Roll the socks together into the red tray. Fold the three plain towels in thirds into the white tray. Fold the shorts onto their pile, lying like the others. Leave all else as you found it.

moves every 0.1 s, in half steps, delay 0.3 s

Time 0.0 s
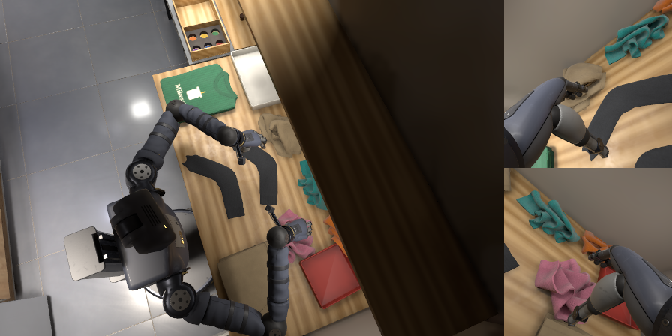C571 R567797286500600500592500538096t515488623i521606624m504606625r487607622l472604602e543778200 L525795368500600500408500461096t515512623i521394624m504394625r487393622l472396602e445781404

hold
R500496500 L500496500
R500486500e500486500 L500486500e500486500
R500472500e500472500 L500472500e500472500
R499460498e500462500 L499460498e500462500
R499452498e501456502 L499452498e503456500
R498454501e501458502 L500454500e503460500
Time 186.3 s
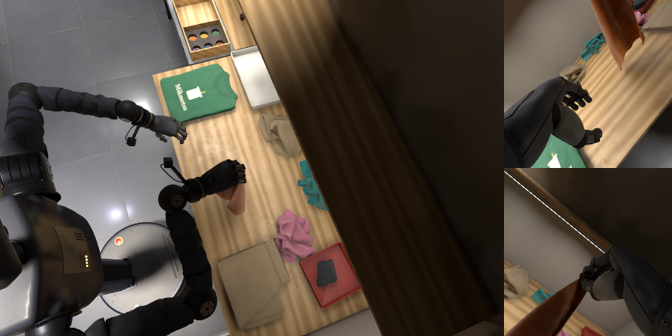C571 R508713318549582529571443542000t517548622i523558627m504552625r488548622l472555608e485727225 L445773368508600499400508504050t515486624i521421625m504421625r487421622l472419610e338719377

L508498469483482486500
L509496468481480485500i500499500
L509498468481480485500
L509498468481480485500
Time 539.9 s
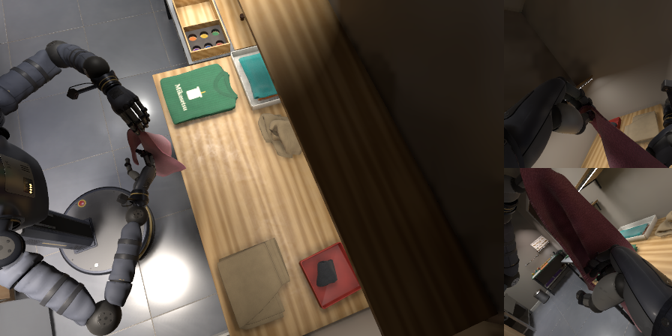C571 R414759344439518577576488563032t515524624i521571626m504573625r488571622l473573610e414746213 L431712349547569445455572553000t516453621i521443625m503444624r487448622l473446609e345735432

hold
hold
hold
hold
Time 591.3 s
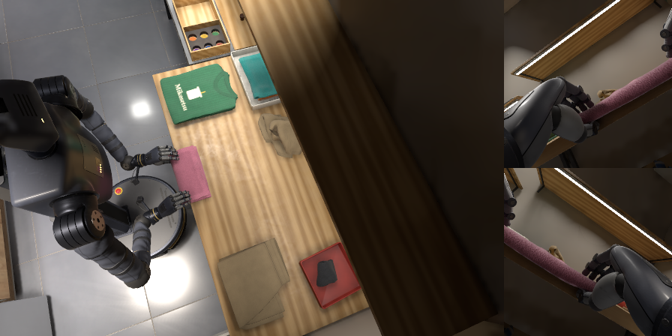C571 R452840327579542546536409521024t515527624i521565625m504566625r487565622l472567609e421789241 L435840371589543516458590493024t515473624i521434626m504433626r487434622l473432609e341792409

R497502500t499504500i500493500m500494500r500494500l500495500 Lt500496500i500507499m500506499r500507499l500505500
R497502500t500504500i500492499m500494499r501494500l500495500 L497504500500500500500t500496500i500508499m500507499r501507499l500505500
Rt500505500i500491499m500493499r501493499l500495500 L497504500t500495500i500508499m500507499r501508499l500505500
Rt500506500i500495499m501492499r501492499l500495500 Lt500495500i500503499m500508499r501505499l500506500
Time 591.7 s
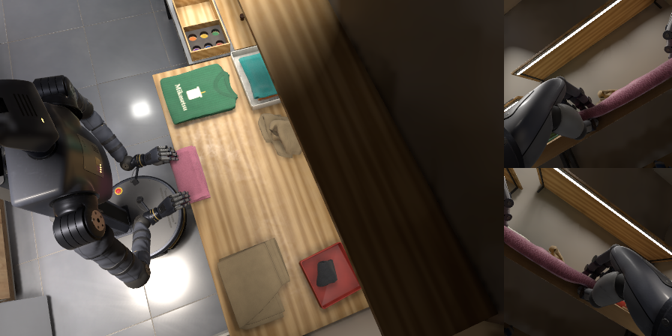C571 R451840326579542546536409521013t515533624i521561626m504562626r487560622l472561609e421789241 L435840371589542516458591493013t515467624i521439626m504439626r487440623l473438609e341792409

Rt500507499r500492499l500494500 Lt500494499m500503498r500502499l500506500
Rt501513496i499487496m501493497r500496498l500495500 Lt500490497i499509497m501506497r501505498l500505500
Rt503529487i498477492m501488494r501492497l500496500 Lt502475490i498519494m501511495r501507497
Rt505542477i497470487m501484492r502490496 Lt505462480i498526489m501516493r501508496
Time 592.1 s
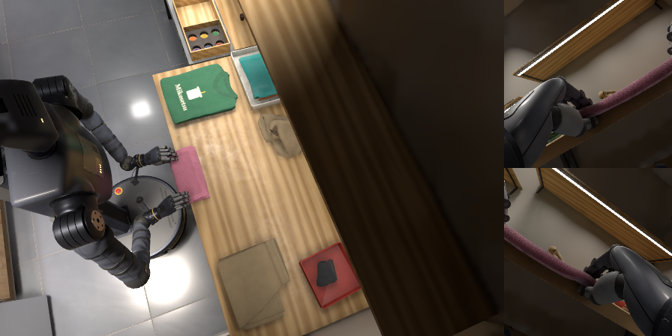C571 R451839326579541546536409521009t515535625i521559627m504559627r487556623l472555609e421789241 L435839371590542516459591493008t515465625i522442627m504441627r487444623l472445609e341792409

R499506498500500503500t506543475i498469485m501483491r502491496 Lt506459476i498528487m501517492r501509496l500501500
R499508498r501491496 Lm501517492r501508497
Lt507460476i499528487r501507497
Rr501492496
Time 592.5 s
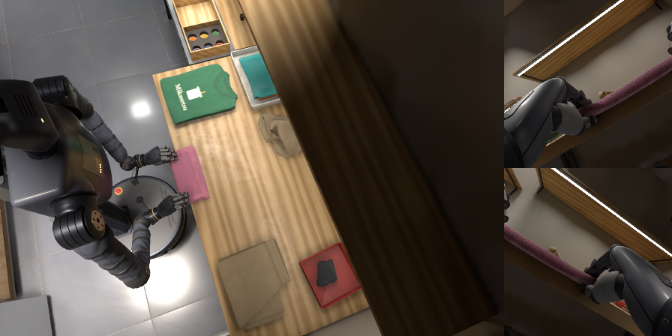C571 R451839326579541546535409521004t515538624i521557627m505558627r487554623l472549609e421789241 L435839371590541516459591493004t514462624i521443627m504441627r487444623l472450610e341792409

R499502498r502492496 L500500500
R500492500497500505500 L500490500500500506500l500501500
R500476500495500510500r501493497 L501474502498500510500
R503458500496500511500 L503456503498500510500i498528486
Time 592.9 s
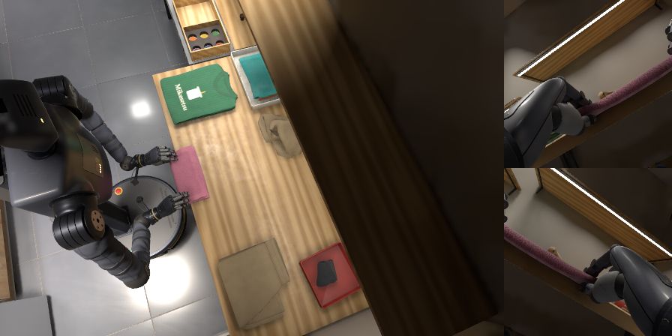C571 R451839326579541546535409521003t516539624i521557627m507558627r487554623l472549609e421789241 L435839371590541516459591493003t514461624i521443627m502442627r487445622l472450610e341792409

R506444500495500512500t505540476 L504442502498500510500
R508434503494500511500r501496498e524470463 L507434502498500513500t506460476
R512432505495500510500 L511432506498500513500m503516492
R518432505495500510500 L517430507498500510500
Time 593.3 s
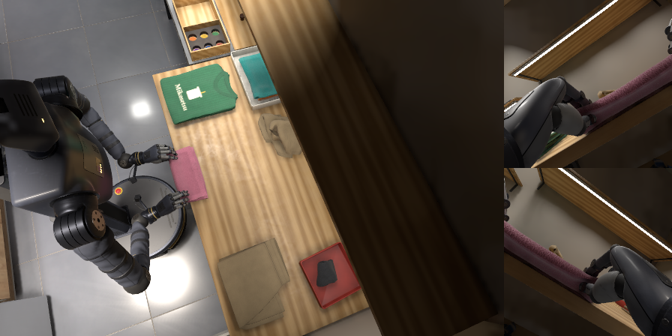C571 R451832326576547544541412523002t516540624i521557627m507558627r488549621l472549609e422787237 L435832371587547516454588492002t515460624i521444627m502443627r487447621l472451610e338790413

R525434507495498510500i497470486 L522432510498500510500
R529434509495498510500 L525434510498500510500
R532436512495500510500 L529436512498500510500r501503499
R533440514495500510500 L533440514498500510500
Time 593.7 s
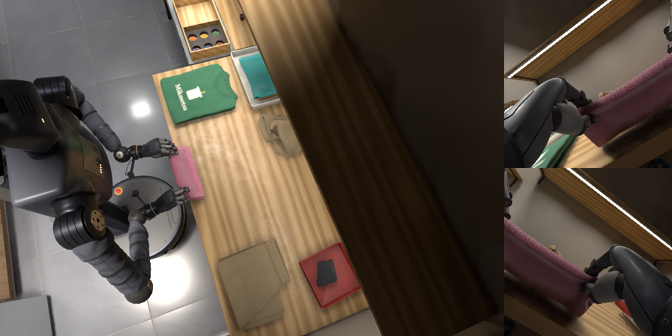C571 R454818327572555542548417527002t516540624i521557627m507558627r488548620l472549609e427781230 L438818372582555515446584490002t516460624i522444627m506443627r487449620l472451610e333786418

R536444514495500507500e530482498 L537444515499500508500e520498514
R536448514497500505500 L537448515499500508500
R540452515497500505500 L539450517500500506500
R541454517497500505500 L540452518500500506500
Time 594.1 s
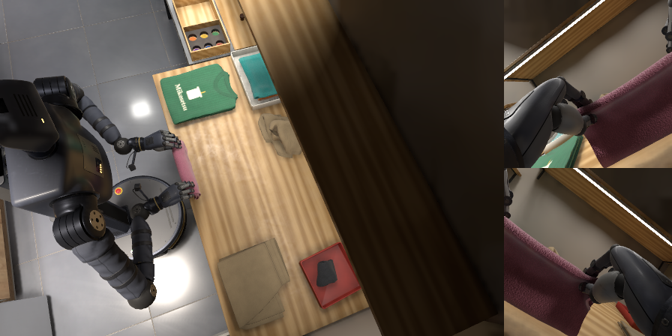C571 R461805330567562540554422531003t516539624i522556627m507558627r488548620l472549609e431776226 L444805375578562514439579489002t517460624i522444627m506443627r488450620l472451610e333784421

R546454519497500505500 L543454521500500506500
R548456522497500505500 L548456524500500506500
R552460523497500505500e540486521 L552458526498500507500e555496524
R554462525497500505500e542484524 L553460528498500507500e559494525
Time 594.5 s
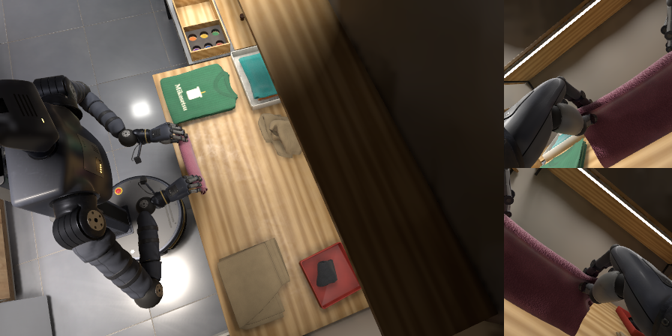C571 R469795334565566538557425533003t516539624i522556627m507558627r488548620l472549609e438773227 L453794379574566514435576489002t517460624i522444627m506443627r488450620l472451610e339784423

R554464525497500505500e539486524 L552464526500500506500e557492522
R551470525497500505500e534488524 L549470526498500504500e554490519
R543476518e528488520 L541476523498500504500
R533484514498500501500 L530484516
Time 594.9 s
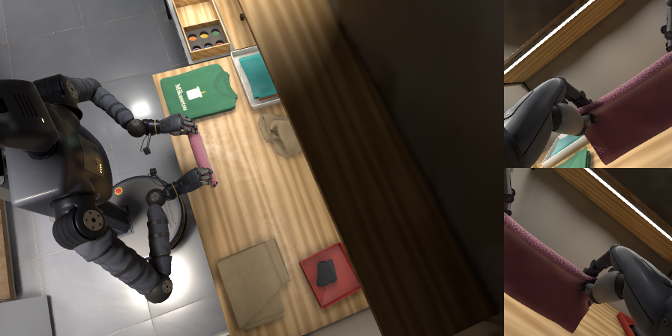C571 R481786339562570537560428535003t516539624i522556627m507557627r488548620l472549609e445770231 L464786385571569513432572488002t517460624i522444627m506443627r488450620l472451610e350784428

R518492508 L518490511
R507496502
hold
hold
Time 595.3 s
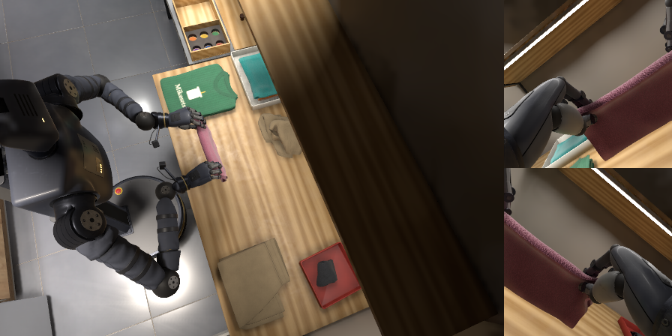C571 R489782343560571536562430536003t516539624i522556627m507557627r488548620l472549609e452768236 L472781389569571512430570487002t517460624i522444627m506443627r488450620l472451610e360782431

hold
hold
hold
hold
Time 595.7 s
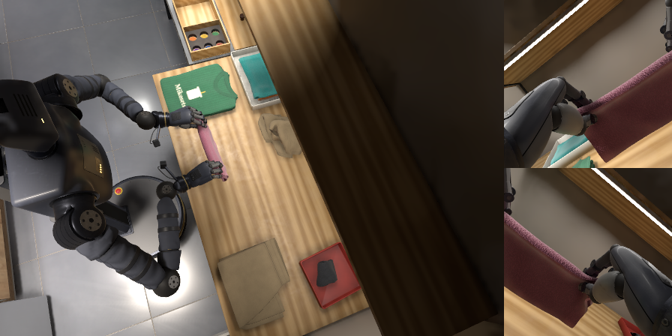C571 R489781343560571536562430536003t516539624i522556627m507557627r488548620l472549609e452767236 L472781389570571512430571488002t517460624i522444627m506443627r488450620l472451610e361782432

B500500503
B500500511
B500500522
R498500501 B500500533
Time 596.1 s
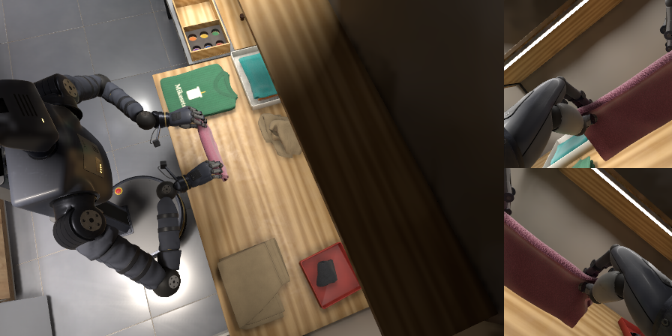C571 R489782343560571536562430536003t516539624i522556627m507557627r488548620l472549609e452767236 L472781389570571512430571487002t517460624i522444627m506443627r488450620l472451610e361782432

B500500542
L497500503 B500500550
L497500503 B500500558
B500500565
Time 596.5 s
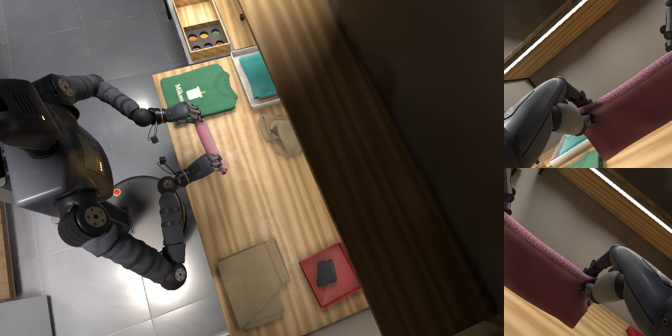C571 R487782353558571540559430540003t516539624i522556627m507557627r488547620l472549609e457767241 L467781397568571517431571482002t517460624i522444627m506443627r488450620l472451610e354782431

R498500501 B500500570
L497500503500498500500 B500500575
B500500578
B500500581
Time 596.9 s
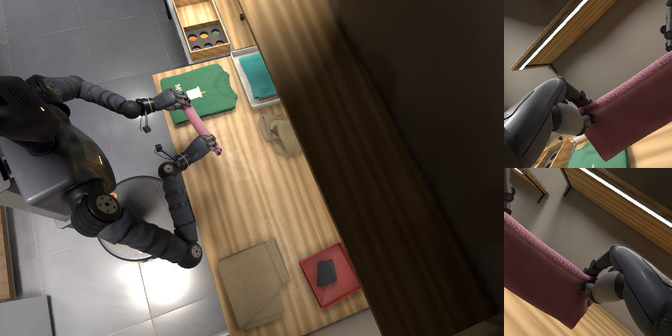C571 R480782374549571550551430550002t517539624i522556627m507557627r488547620l472549609e469768259 L452781414564571529436571470002t516460624i522444627m506443627r488450620l472451610e336782428

B500500581
B500500581
B500500578
B500500575
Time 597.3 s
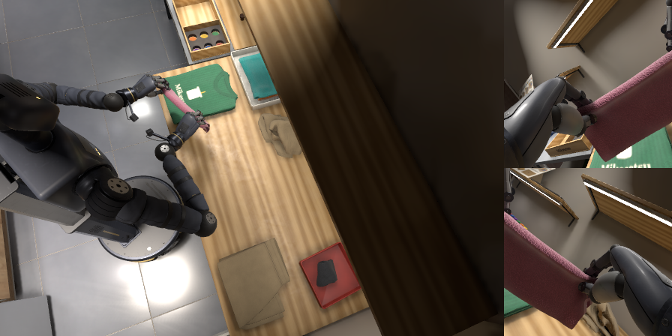C571 R466782397538571559539430559002t517539624i522557627m507557627r488547619l472549609e481768285 L430781431557571542443571457002t516460624i522444627m506443627r488450621l472451610e312782419

B500500571
B500500565
B500500558
L502500499 B500500549
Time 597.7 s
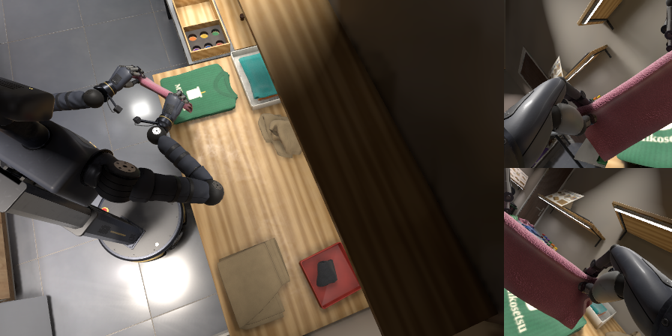C571 R443782422522571567523430568002t517539624i522557627m507557627r489546619l472549609e486768313 L400781444544571555456571444002t516460624i522444627m506443627r488450621l472451610e290782404

R503500497 B500500541
B500500532
B500500522
B500500511
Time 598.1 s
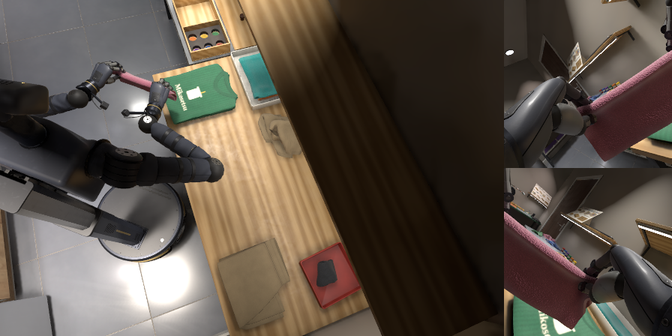C571 R425782433511571569511430571002t518539624i522557627m507557627r489546619l472549609e485768335 L379781449534571562466571438002t516460624i522444627m506443627r488449621l472451610e277782390

R504500499 L503500500498502501500 B503500503
B512500500
L501500502500500500500 B525500499
B539500499
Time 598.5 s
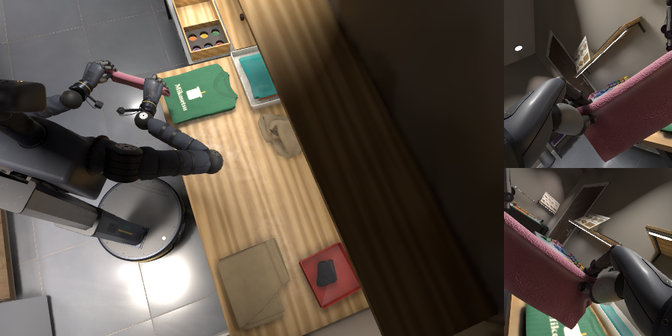C571 R419782437507571570507430571002t518539624i522557627m507557627r489546619l472549609e484768344 L372781449531571563470570436002t516460624i522444627m506443627r488449621l472451610e272782384

B550500499
B557500500
B561500500
B563500500
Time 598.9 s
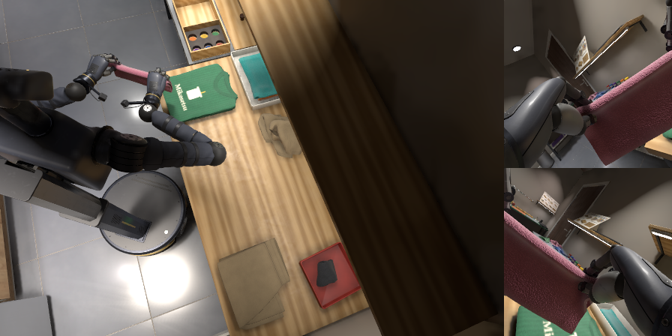C571 R422781448507571570507430571002t518539624i522557627m507557627r489546619l472549609e487768353 L375781461531571564469571436002t516460624i522444627m506443627r488449621l472451610e275782393

B561500500
B556500500
B547500500
B537500499
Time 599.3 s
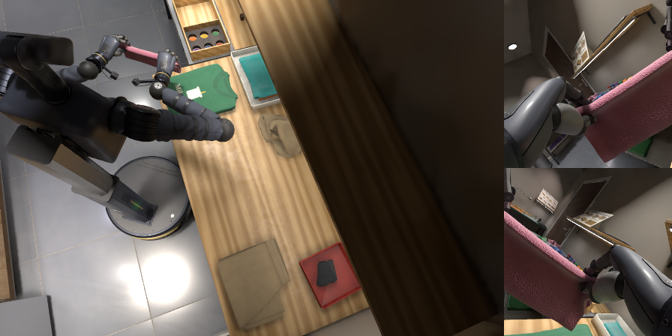C571 R430782474506571570507430571002t518539624i522557627m507557627r489546619l472549609e494767378 L383781487531571563469570436002t516460624i522444627m506443627r488449621l472451610e282782418

R499496493500500500500 B524500500
B511500499
B502500495
B500500486
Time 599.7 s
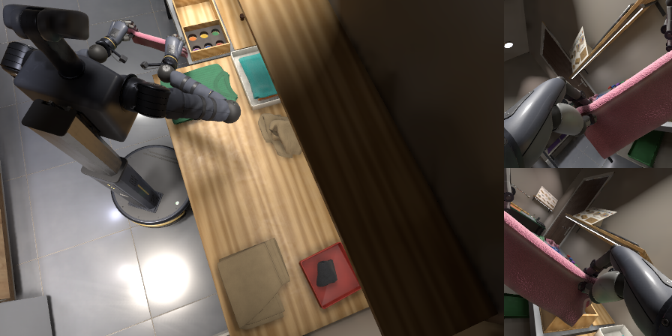C571 R435782493506572569507430571002t518539624i522557627m507557627r489546619l472549609e500767398 L388781506531571563469570436002t516460624i522444627m506443627r488449621l472451610e288782438

B501500474
R503500500 B502500463
R504502502 L504502505 B503500453
L503500500 B503500444
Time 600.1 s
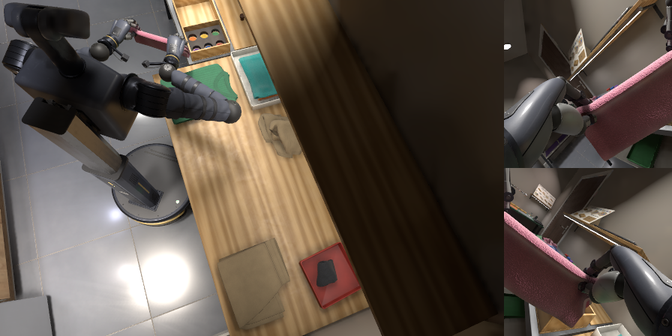C571 R438781492508571569509430571002t518539624i522557627m507557627r489546619l472549609e501767399 L391781506533571562468571437002t516460624i522444627m506443627r488449621l472451610e290782443

B504500436
R502498496 L500498497 B504500430
B505500426
R502500499500502500500 B505500422
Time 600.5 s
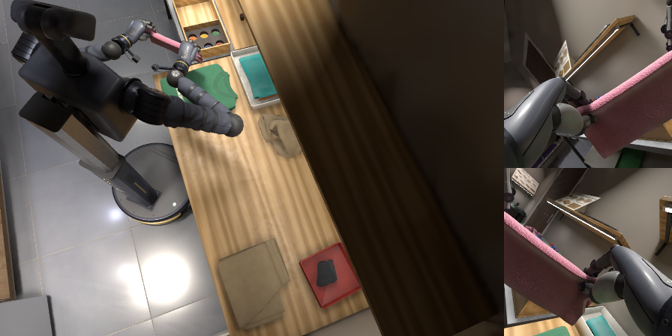C571 R455782483519572567520430569002t518539624i522557627m507557627r489546619l472549609e503767383 L411781504541571557459570442002t516460624i522444627m506443627r488450621l472451610e300782455

R502500499 L500500500 B505500420
B505500420
B505500422
B504500426
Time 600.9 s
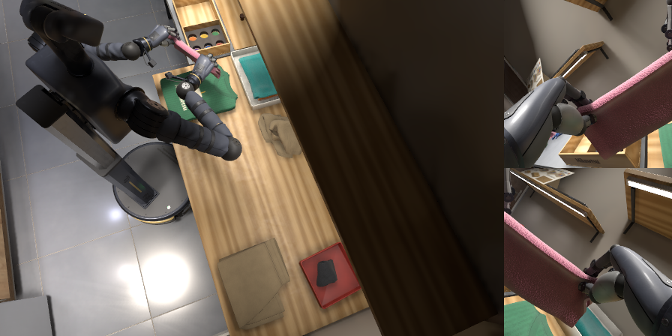C571 R478782465534572561535430563002t517539624i522557627m507557627r488546619l472549609e502767358 L440781496553571546447570453002t516460624i522444627m506443627r488450620l472451610e319782473

B504500431
B504500437
R498500501 B504500445
Lr500502499 B503500454
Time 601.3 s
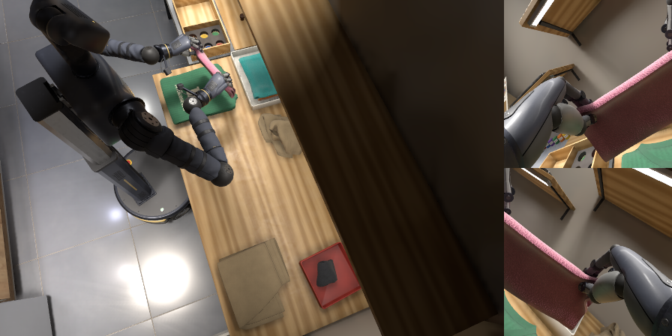C571 R496782442547572552548430553002t517539624i522557627m507557627r488547619l472549609e494767332 L466781481562571533437570466002t516460624i522444627m506443627r488450620l472451610e344782486

B502500464
L497500503 B502500475
R498498501 B501500486
R500498503500498500500 L497500503
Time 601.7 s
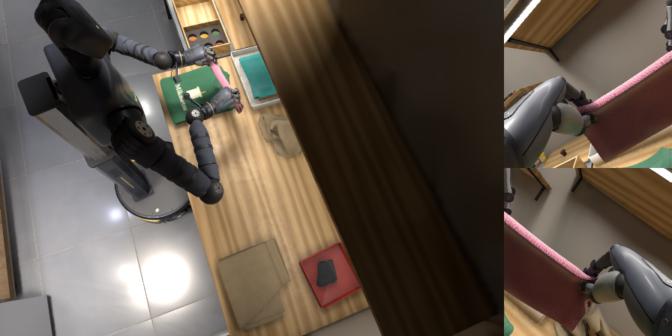C571 R504782426554572545555430545002t517539624i522556627m507557627r488547619l472549609e485768315 L480781468566571524433570476002t516460624i522444627m506443627r488450620l472451610e363782491

hold
hold
R499500498 L498498501
hold
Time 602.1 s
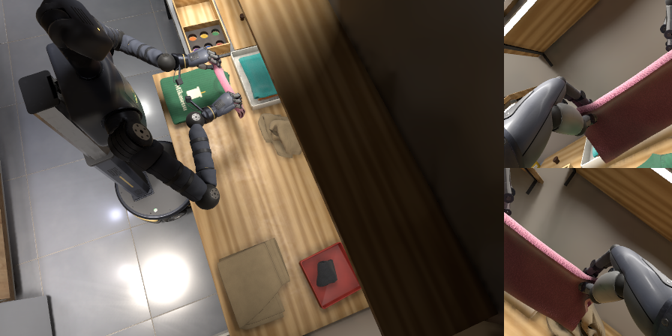C571 R506782420556572542557430543002t517539624i522556627m507557627r488547619l472549609e482768310 L484781464567571520432570479001t517460624i522444627m506443627r488451620l472451610e369782493

hold
hold
hold
R505498506 L507498508
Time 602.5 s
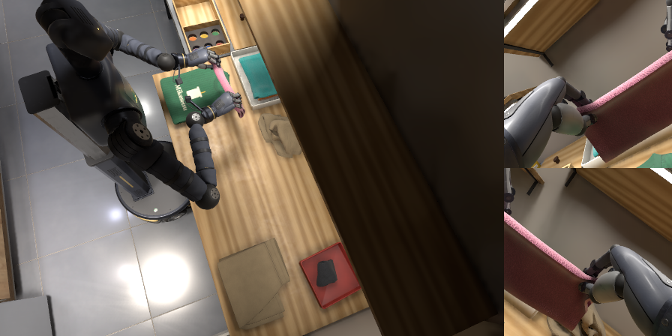C571 R506782421555572543557430543002t517539624i522556627m507557627r488547619l472549609e482767310 L484781464567571520432570479001t517460624i522444627m506443627r488451620l472451610e368782493

R513494515 L514494517
R521490527500502500500 L524492527500502500500
R529490536498504501500 L532490536
R531488542 L537488545500504503500
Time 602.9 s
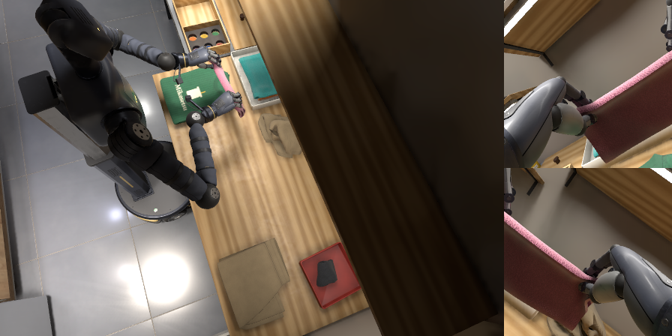C571 R507781422555571543557430543002t517539624i522556627m507557627r488547619l472549609e482768310 L485781465567571520432570479001t517460624i522444627m506443627r488451620l472451610e368782493

R535484546500502500500 L541484550
R535484546500504500500e522494550 L542484548500504500500
R537486545498504501500 L542486548500504500500
R537484545 L541484550e526468530
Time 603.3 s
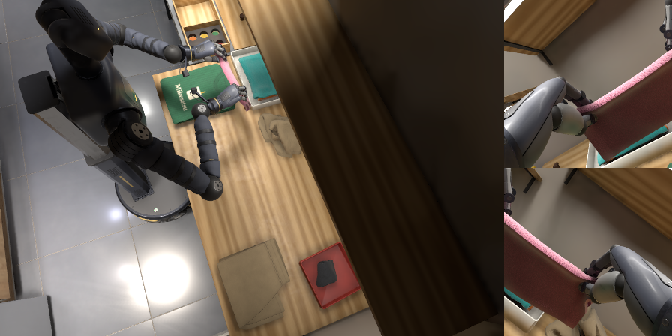C571 R513779430556572541558431542002t516539624i522556627m507557627r488547619l472549609e485769318 L492779473567572519431569480001t517460624i522444627m506443627r488451620l472451610e372779497

R536484548500504500500 L541484550498502501500e528468529
R535484546500504500500 L542484548500504503500
R537484545498504501500 L542486548
R537484545 L542486548500504500500
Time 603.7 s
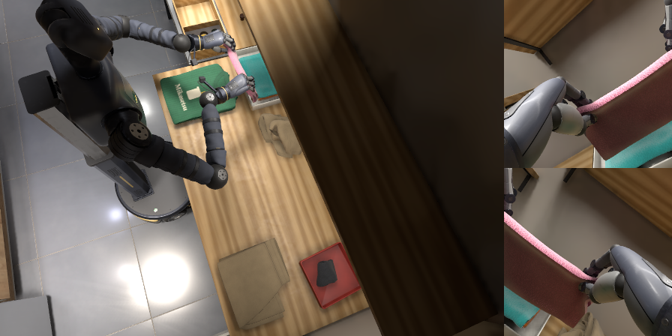C571 R521776440556573539560431541002t516539624i522556627m507557627r488547619l472549609e489767329 L501775484567572517430569482001t517460624i522444627m506443627r488451620l472451610e378773503

R535486546500502500500e512484550 L542484548500504500500
R535486546500504500500 L541484550500504500500
R537484545 L541486550
R535484546498504501500 L541486547500502503500
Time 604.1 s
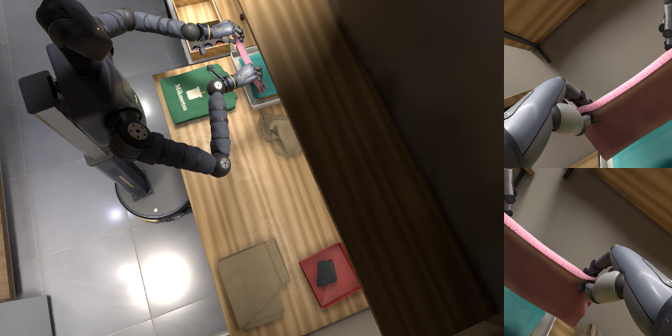C571 R529773450557573537561432540002t516539624i522556627m507557627r488547619l472549609e492766340 L510773494567573515429568483001t517460624i522444627m506443627r488451620l472451610e384767508

R537484545 L541484547500504503500
R534484542500504500500 L538486544
R530488537e504480541 L534488539500502500500
R522490528500502500500 L526490530500502500500
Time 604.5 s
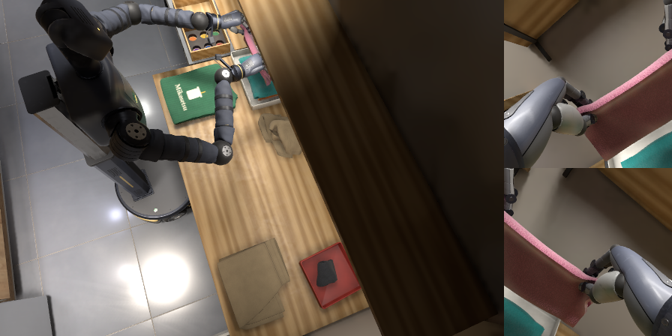C571 R536769460557574535563433539002t516539624i522556627m507557627r488547619l472549609e493763351 L519769505566574514428567485001t517460624i522444627m506443627r488451620l472451610e390760511

R513492518 L516492521
R505496509 L508496509
hold
hold
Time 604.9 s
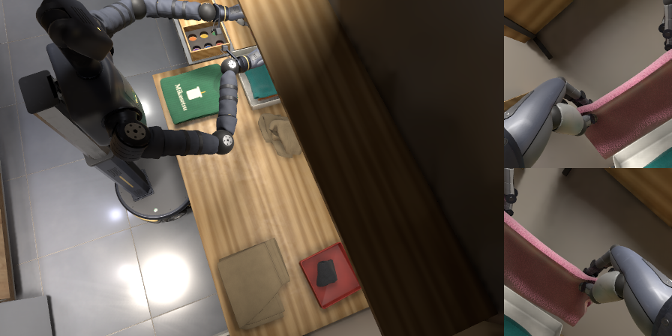C571 R542767468558574534564433538002t516539624i522556627m507557627r488547619l472549609e494759361 L526767513566574512427567486001t517460624i522444627m506443627r488451620l472451610e396754513

hold
hold
R500502500 L498502501
R500514500e500512500 L498514501e500506503
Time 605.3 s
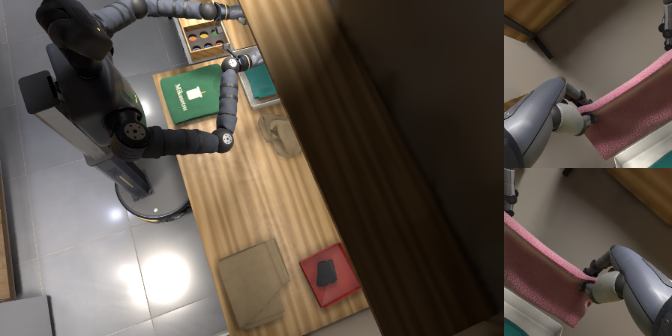C571 R543767468558574534564433538002t516539624i522556627m507557627r488547619l472549609e494758362 L526767513566574512427567486001t517460624i522444627m506443627r488451620l472451610e397753513

R499530498e500528500 L500528500e500522503
R500544497e499540498 L500542500e500538500
R502548499e497544500 L500550500e500546497
R502544499e498542501 L500546500e499544498
